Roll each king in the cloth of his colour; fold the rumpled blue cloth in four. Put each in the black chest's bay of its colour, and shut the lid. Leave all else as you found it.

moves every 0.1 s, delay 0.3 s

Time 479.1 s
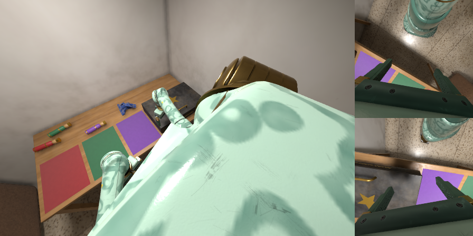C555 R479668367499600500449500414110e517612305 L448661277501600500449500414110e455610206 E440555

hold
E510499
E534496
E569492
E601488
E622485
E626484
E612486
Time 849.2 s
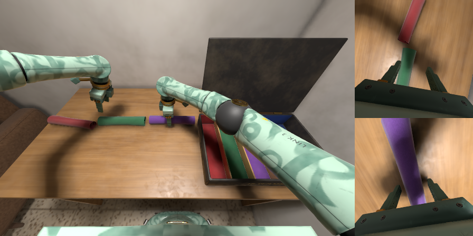C550 R491628356500600500497500400069e538560302 L409606361466594501502500600066e401528299 E500550

R500499500
hold
hold
R500499499500500499497
hold
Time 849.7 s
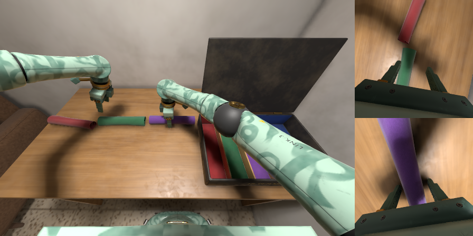C550 R491630356500600500497500400069e537561301 L409606361466594501502500600066e401528299 E500550

R500500500500500500500
hold
hold
R500499499500500500497
hold
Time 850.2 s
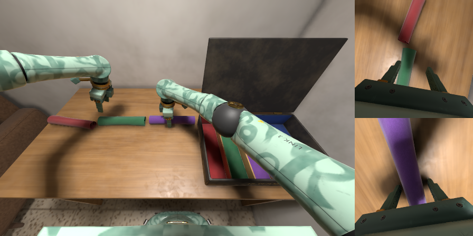C550 R491630356500600500497500400069e536560301 L409606361466594501502500600066e401528299 E500550

R500499499500500500497
hold
R500499500500500500497
hold
R500499499500500500497
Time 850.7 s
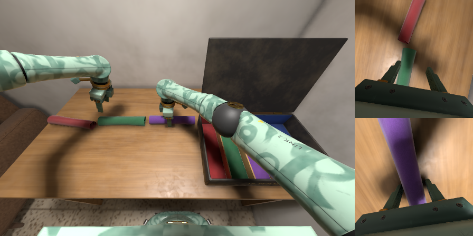C550 R491630356500600500497500400060e536560301 L409606361466594501502500600066e401528299 E500550

hold
R501500500500500500497
hold
R500499499500500500497
R500499499
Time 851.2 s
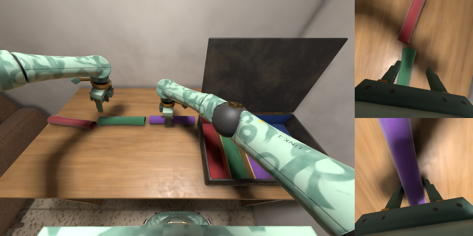C550 R491630356500600500497500400054e536560301 L409606361466594501502500600066e401528299 E500550

R500499499500500500497
hold
R500500500500499500497
hold
R500499499500500500497
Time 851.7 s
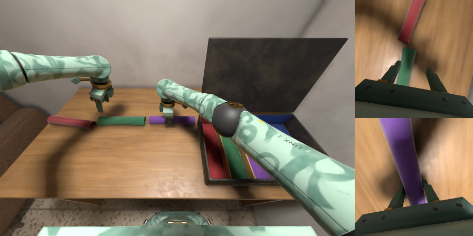C550 R491630356500600500497500400045e536560301 L409606361466594501502500600066e401528299 E500550

hold
R500500500500500500497
hold
hold
hold
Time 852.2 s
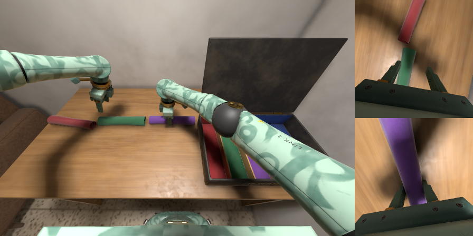C550 R491630356500600500497500400042e536560301 L409606361466594501502500600066e401528299 E500550

hold
R500495499
R500491499
R499488499
R498486499
R497485498
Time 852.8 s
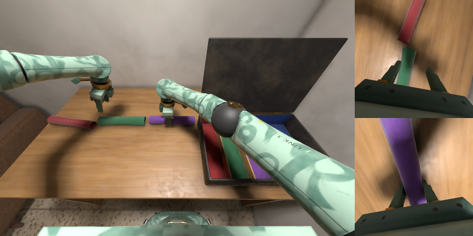C550 R491629356500600500497500400042e536560301 L409606361466594501502500600066e401528299 E500550

R497485497
R497484495500499500500
R497482492500497500500
R497480488500496500500
R496479483500496500500
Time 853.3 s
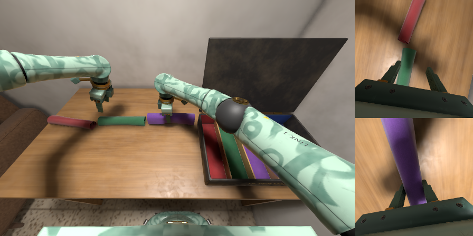C550 R490622355500600500497500400042e540557303 L409606361466594501502500600066e401528299 E500550

R496479480500496500500e517490506
R496480480500497500500
R498487487
R499494494499499500500
hold
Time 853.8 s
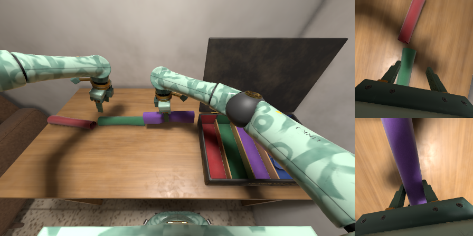C550 R488612349500600501504501400042e546554306 L409606361466594501502500600066e401528299 E500550

hold
hold
hold
hold
hold
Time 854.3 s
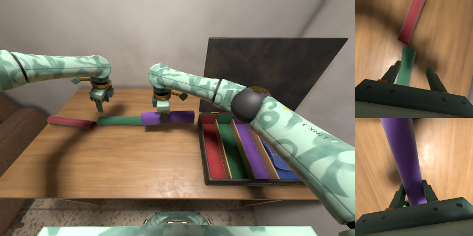C550 R487609345500600500505500400042e548553306 L409606361466594501502500600066e401528299 E500550

R503492489500493500500
R506485478500486500500
R508482474501484500500
R509483475500484500500
R509484476499483500500
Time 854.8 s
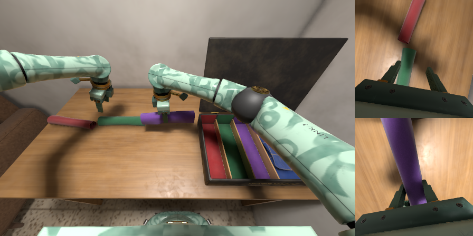C550 R488608343500600500509500400042e550552307 L409606361466594501502500600066e401528298 E500550

R508486477499483500500
R508488477500483500500
R509490478500483500500
R510493480500484500500
R512495483499485499500
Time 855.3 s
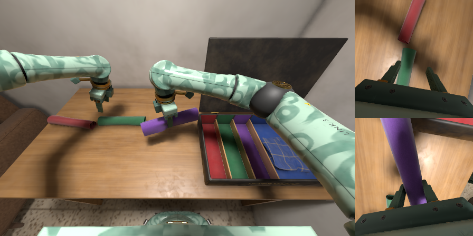C550 R492600331500600500538500408042e561549308 L409606361466594501502500600066e401528299 E500550

R514496485499485499500
R518496487500485500500
R521497488500485500500
R524497490499485500500
R525497492499485500500
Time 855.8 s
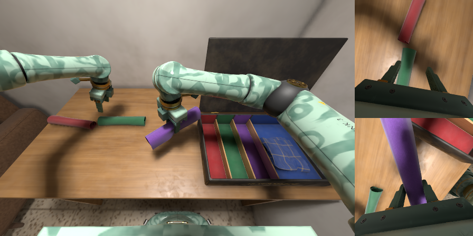C550 R497597321500600500563500422042e568549308 L409606361466594501502500600066e401528299 E500550

R527497493500485499500
R528498494500485499500
R529498494499485500500e527508490
R529499494499485500497
R530499494500486499500
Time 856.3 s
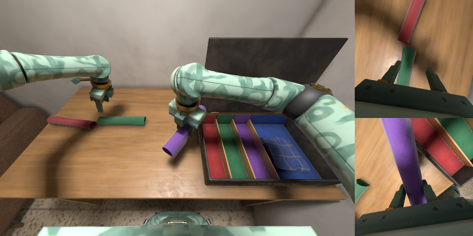C550 R510596316500600501582500443042e581550305 L409606361466594501502500600066e401528299 E500550

R531499494500488499500
R532500494500490500500
R535500496500491500500
R538500497500492500500
R540500498500492500500
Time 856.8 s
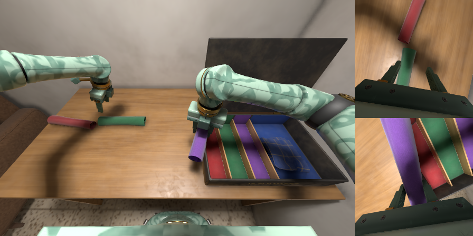C550 R526596313500600500594500466042e596553299 L409606361466594501502500600066e401528299 E500550

R541500498500492499500e531505474
R542501499499492499500
R540501499499492499500
R538501499500491500500
R535501499500492500500
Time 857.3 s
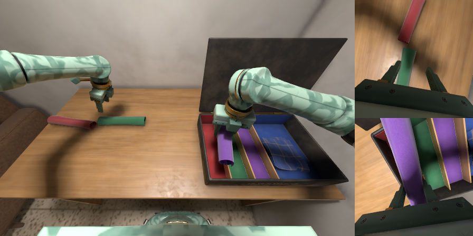C550 R546596312500600501598500481042e613555287 L409606361466594501502500600066e401528299 E500550

R533502499500495499500
R530503499500497499500
R528504499
R527506499500499500500
R526507499
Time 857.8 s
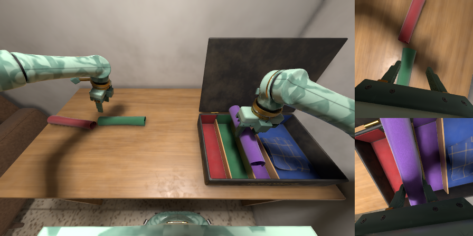C550 R566597311500600500600500495042e625555272 L409606361466594501502500600066e401528299 E500550

R525508499500499500500
R523508499
R521508499500499499500
R513505500
hold
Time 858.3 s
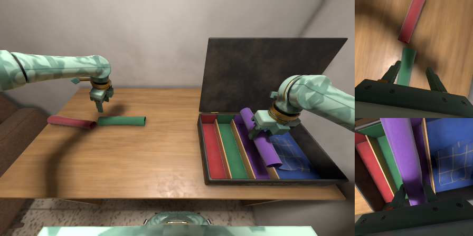C550 R580600311500600500600500497042e631554261 L409606361466594501502500600066e401528299 E500550

hold
hold
R500499499
hold
hold
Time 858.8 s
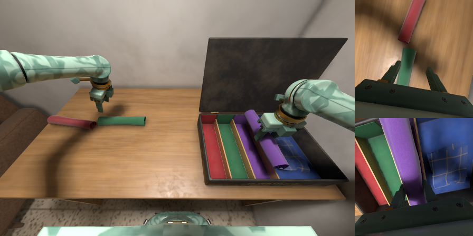C550 R586603311501600500600499498042e633554257 L409606361466594501502500600066e401528299 E500550

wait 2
R499510499
R499521499
R498525500
R498522500
R499519499
R500517499
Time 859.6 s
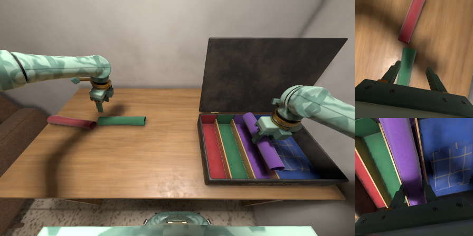C550 R585609311501600500600499498042e633556257 L409606361466594501502500600066e401528299 E500550

R500515499500499501500
R500513499
R500511500501500500500
R499510500
R500509499
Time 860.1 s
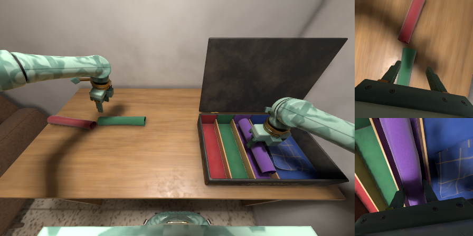C550 R585619311500600500600500499042e632560256 L409606361466594501502500600066e401528299 E500550

R500508499
R500507500
R500506500
R500506499
R500505499
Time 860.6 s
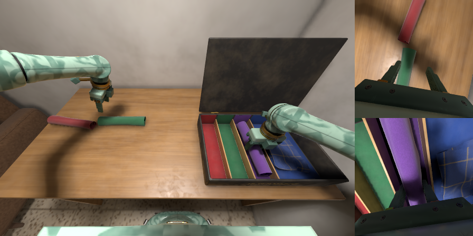C550 R585624311500600500600500499042e631562255 L409606361466594501502500600066e401528299 E500550

hold
hold
hold
R500500500500500500508
R500501500
hold
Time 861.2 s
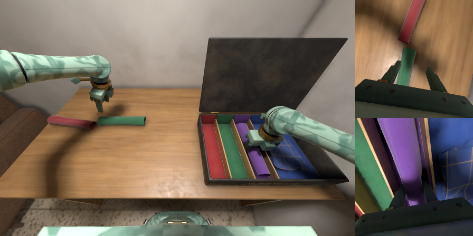C550 R585627311500600500600500499042e631564255 L409606361466594501502500600066e401528299 E500550

hold
hold
hold
hold
R500495499
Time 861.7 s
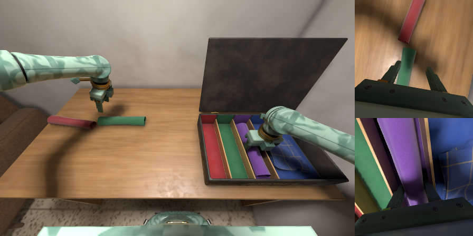C550 R585627311500600500600500499050e631564255 L409606361466594501502500600066e401528299 E500550

R500490499
R500486500
R500485500
R500483500
R500482500
R500480500
R500479500
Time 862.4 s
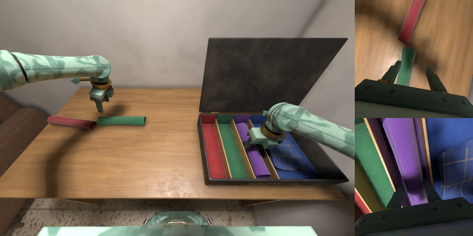C550 R585621311500600501600500499050e632561256 L409606361466594501502500600066e401528299 E500550

R500486499
hold
hold
hold
R505485500502505500500 L509503497500500500504
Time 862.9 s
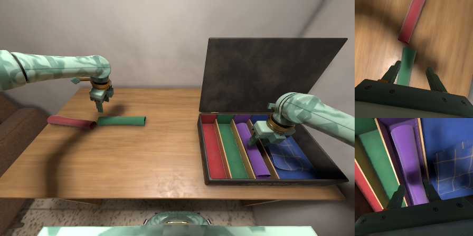C550 R585613311500600501600500499050e632558256 L409606361466594501502500600066e401528299 E500550

R511471499504510500500 L518506495
R515469498505512501500 L521508494
R517474498504512501500 L520508494
R519480498504512501500 L518509495e505509504
R521484498504511501500 L516509496e505509504
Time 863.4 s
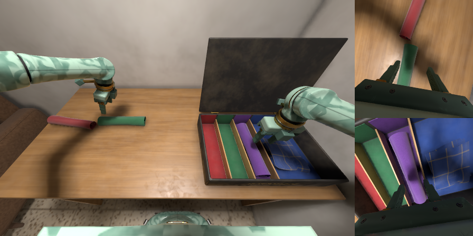C550 R588605311500600504599500490050e634554254 L414607360466594501502500600070e402529299 E500550

R524487496503511501500 L514510496e506507504
R526488496503512501500 L513510496e506505504
R529490496504512501500 L512510496
R531492495504512501500 L511510497
R534493495503512502500 L510509497
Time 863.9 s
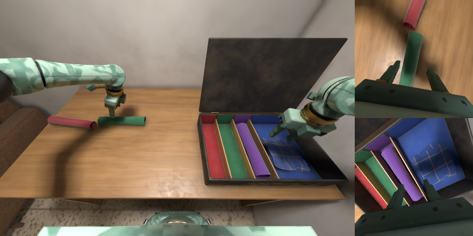C550 R599596309500599511595504469050e638544244 L422613357466594500502500600070e405532301 E500550

R534495495503511502500 L509509497
R523498496 L505507498
R508499498501502500500
hold
L500499500
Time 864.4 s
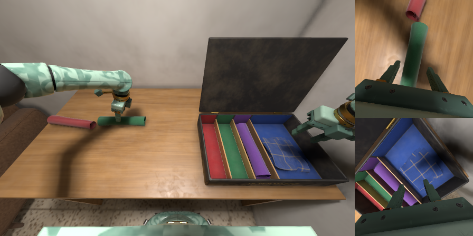C550 R616593307500599517586509450050e639532231 L428618356466594500502500600070e408534303 E500550

L500500500
L499505499
L497511499
L495514499
L495514499
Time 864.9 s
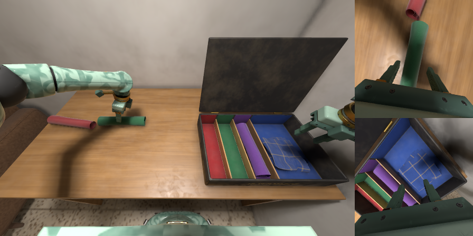C550 R616593307500598518586509450050e639531229 L428618356466594500502500600070e409535303 E500550

L496513499
L497513499
L496512500
L496510500
L498506499
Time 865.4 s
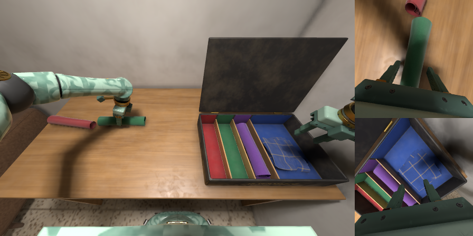C550 R616593307500598518586509450050e639531229 L426626355466594500501500600070e408539303 E500550

hold
hold
hold
L499500500500500500497
hold
L500499500500500500497
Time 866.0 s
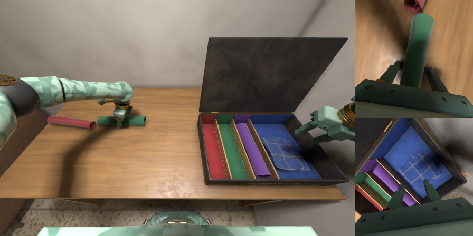C550 R616593307500598518586509450050e639531229 L424629355466594500502500600070e408542303 E500550

L500499500500500500497
L500499500500500500497
L500500499500500500497
L500500499500500500497
L500500499500500500497
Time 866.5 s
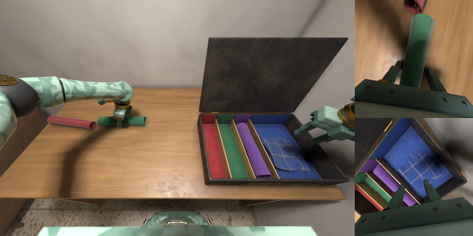C550 R616593307500598518586509450050e639531229 L424629356466594500502500600062e409542303 E500550

L500499500500500500497
L500499500500500500497
L500499500500500500497
L500500499500500500497
L500500499500500500497
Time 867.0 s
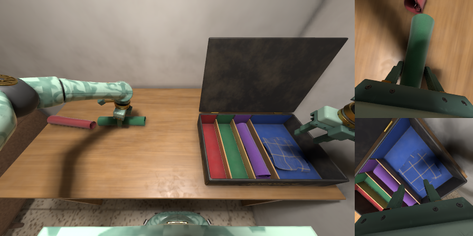C550 R616593307500598518586509450050e639531229 L424630355466594500502500600056e409542303 E500550

L500500499500500500497
L500499500500500500497
L500499500500500500497
L500499500500500500497
L500500500500500500497
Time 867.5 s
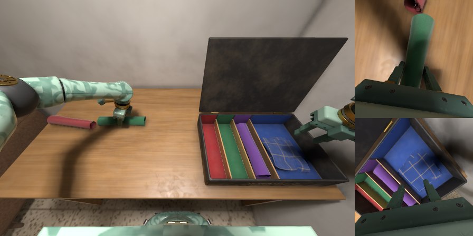C550 R616593307500598518586509450050e639531229 L424630355466594500502500600049e409542303 E500550

L500500500501500500497
L500499499501500500497
hold
L500500500500500500497
L500500500
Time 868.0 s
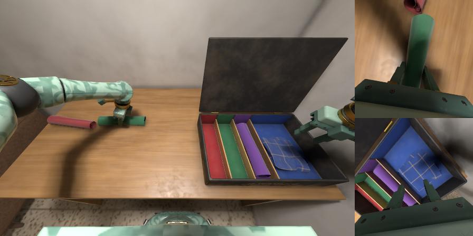C550 R616593307500598518586509450050e639531229 L424629356466594501502500600042e408542303 E500550

hold
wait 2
L500496499
L501492499
L502488499
L503486499
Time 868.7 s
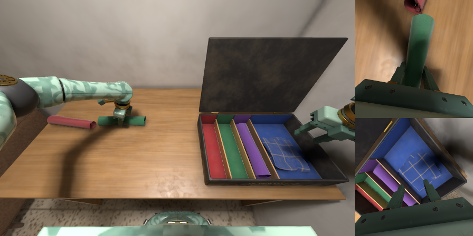C550 R616593307500598518586509450050e639531229 L424629355466594501501500600041e408542303 E500550

L504485498
L505485497
L508482496500502500500
L513480493499505500500
L518478490500506500500
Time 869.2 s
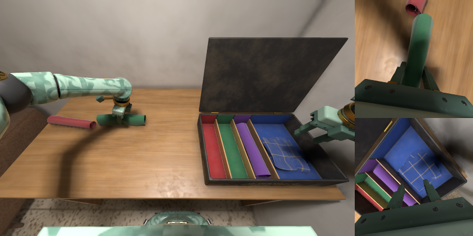C550 R616593307500598518586509450050e639531229 L426624355466594501502500600041e407538303 E500550

L522477487500506500500e503480500
L522477486500506500500
L521478486499507500500
L517480487499509500500
L515482489500512500500
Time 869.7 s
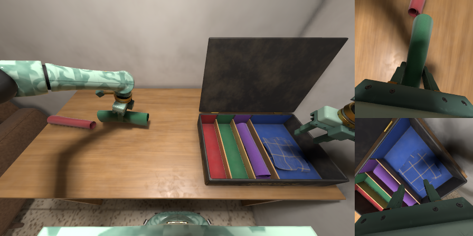C550 R616593307500598517586509450050e639531229 L433614351466594504509499600041e407531302 E500550

L513483489500513501500
L512484489499513501500
L511484489499513500500
L510486490500512500500
L505491494500507500500
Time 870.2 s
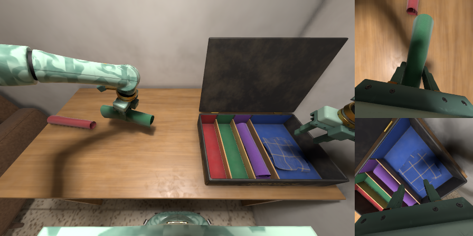C550 R616593307500598517586509450050e639531229 L443602344467594511530500595041e407522301 E500550

hold
hold
L500500499500500500497
hold
hold
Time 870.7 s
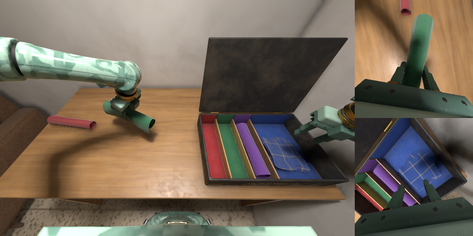C550 R616593307500598518586509450050e639531229 L446598341469594515543500590041e405520299 E500550

L500499500
hold
hold
hold
hold
B500500497
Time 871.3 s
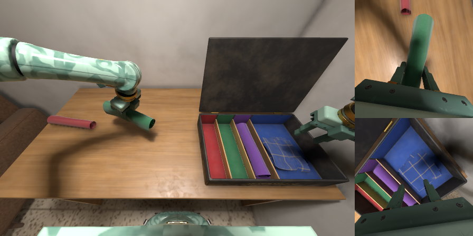C550 R616593307500598518586509450050e639531229 L446598340469594515543500590041e405520299 E500550

B499500494
B498500492
B498500490
B498500487
B498500486
B498500485
B497500483
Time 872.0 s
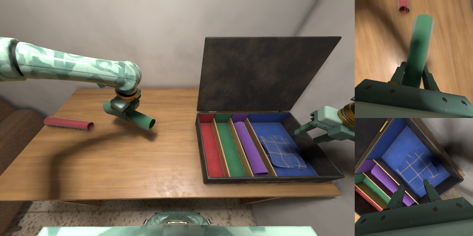C550 R616593307500598518586509450050e639531228 L446598340469594515543500590041e406520300 E500550

B497500482
B497500483
B497500484
B497500484
B498500485
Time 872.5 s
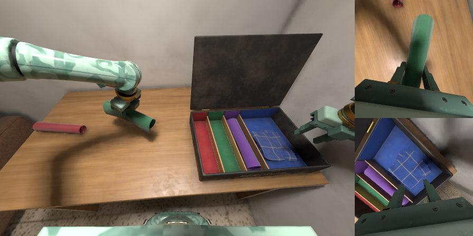C550 R616593307500598518586509450050e639531229 L446598340469594515543500590041e405520299 E500550

B498500487
B498500489
B499500491
B499500494
hold
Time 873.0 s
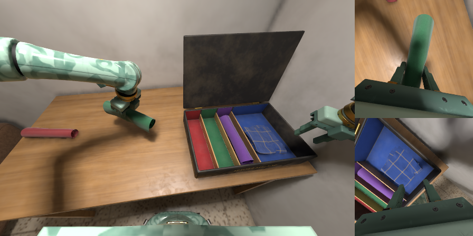C550 R616593307500598518586509450050e639531228 L446598340469594515543500590041e406520300 E500550

B500500498
B500500496
B499500492
B498500488
B497500486
